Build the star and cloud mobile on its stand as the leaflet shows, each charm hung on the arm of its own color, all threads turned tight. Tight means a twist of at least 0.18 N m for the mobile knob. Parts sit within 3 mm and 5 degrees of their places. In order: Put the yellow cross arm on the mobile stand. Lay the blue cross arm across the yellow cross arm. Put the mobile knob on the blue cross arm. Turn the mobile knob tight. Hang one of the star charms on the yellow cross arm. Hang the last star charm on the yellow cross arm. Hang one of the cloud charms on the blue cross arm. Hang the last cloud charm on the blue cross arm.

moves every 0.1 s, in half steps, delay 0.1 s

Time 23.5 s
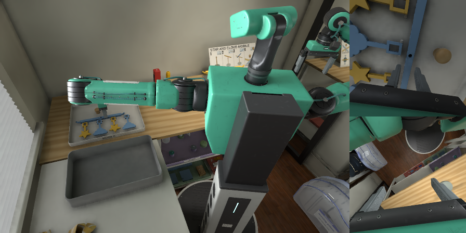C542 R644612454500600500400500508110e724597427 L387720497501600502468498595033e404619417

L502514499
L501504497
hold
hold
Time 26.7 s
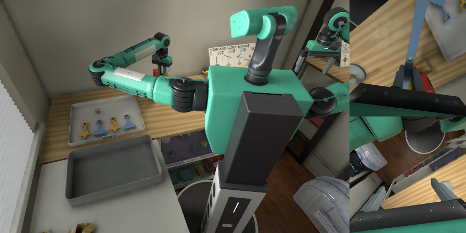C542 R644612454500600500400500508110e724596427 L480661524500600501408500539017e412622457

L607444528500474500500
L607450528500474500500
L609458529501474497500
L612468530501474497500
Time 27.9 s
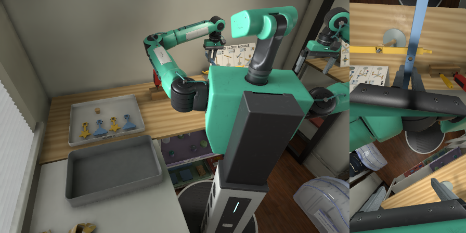C542 R644612454500600500400500508110e724596427 L555647545500600500402500480017e467611510

L576516522502482499500
L552516515501488497500e550502512
L530514509501494497500
L512508505
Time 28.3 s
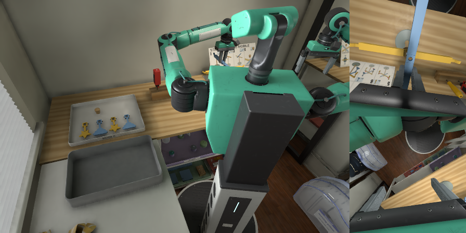C542 R645612454499600500400499508110e724596427 L571650550500600500405500469017e484611515

L502504499
hold
hold
hold
hold
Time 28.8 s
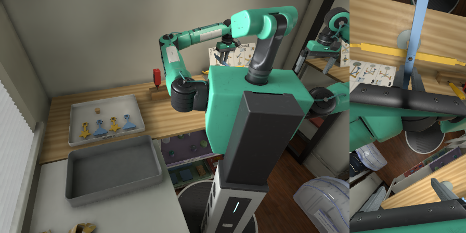C542 R644612454499600500400499508110e724596427 L572651550501600500405501468017e486611515

hold
L494498497
hold
hold
hold
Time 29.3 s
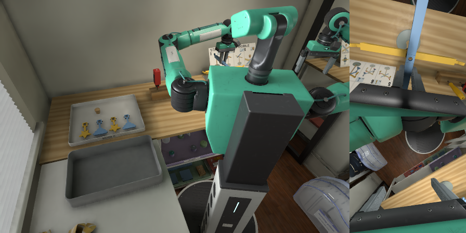C542 R644612454499600500400499508110e724596427 L572651550501600500405501468017e486611515

hold
L497500499
L496502497
L496504497500498500500
L497506499
L497508499
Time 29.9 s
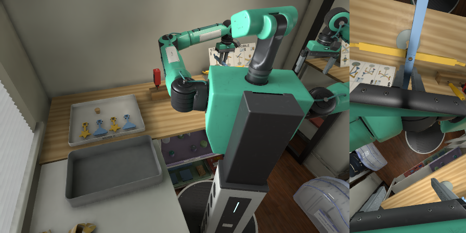C542 R644612454499600500400499508110e724596427 L571653550501600500405501468017e485612515

L496508497
L496508497
L497508499
L497508499
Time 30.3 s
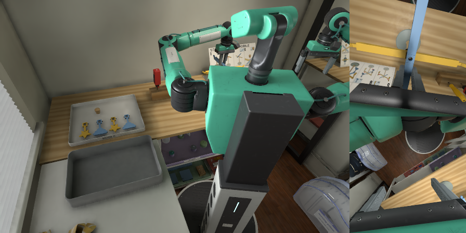C542 R644612454499600500400499508110e724596427 L571655550501600500405501468017e485613515

L496508497
L496508497
L496510497
L496508497
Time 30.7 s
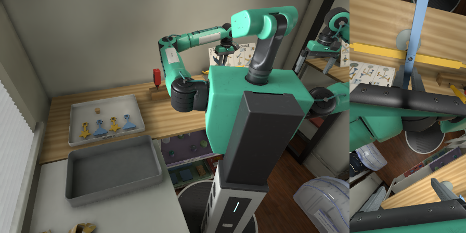C542 R644612454499600500400499508110e724596427 L571657550501600500405501467017e485614515

L496508497
L496508497
L496508497
L496510497
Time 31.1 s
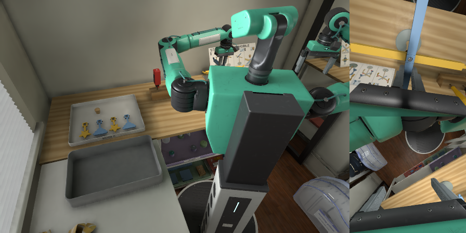C542 R644612454499600500400499508110e724596427 L571659550501600500405501467017e485616515

L497510499
L497510499
hold
hold
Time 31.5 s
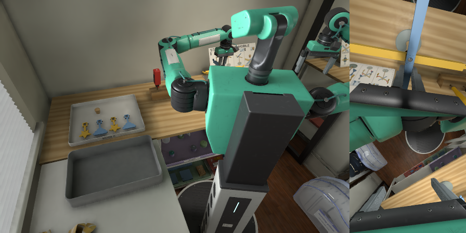C542 R644612454499600500400500508110e724596427 L571659550501600500405501468017e485616515

hold
hold
L496502497503500501500
L496494497504500503500
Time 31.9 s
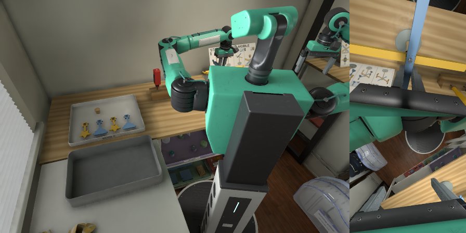C542 R644612454499600500400499508110e724596427 L571661550501600500405501468017e485617515

L496492497506502503500
L497492499506502503500
L497494499505502502500
L496494497505500502500
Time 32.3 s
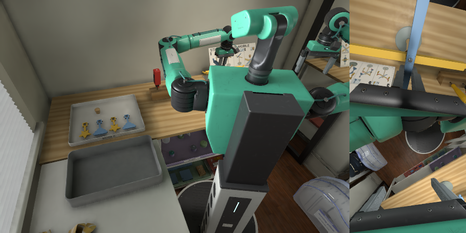C542 R644612454499600500400499508110e724596427 L571660551498600505405500468017e485615515

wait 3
L496498497500502500500
hold
L496502497501500502500
L496504497
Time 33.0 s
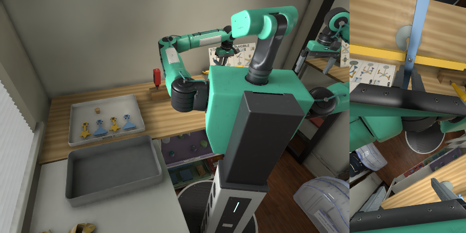C542 R644612454499600500400499508110e724596427 L571659551498600507405500468017e485615515

L496504497503500501500
hold
L496500497
hold
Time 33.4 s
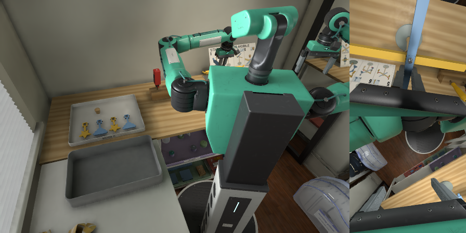C542 R644612454499600500400499508110e724596427 L571660551497600508405500468017e485615515

hold
L496498497500502500535
hold
L496498497500500500500
hold
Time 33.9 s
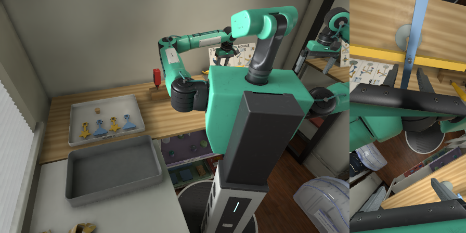C542 R644612454500600500400500508110e724596427 L571660550497600508405500469052e485615515

L499498498
hold
hold
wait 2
L499490498
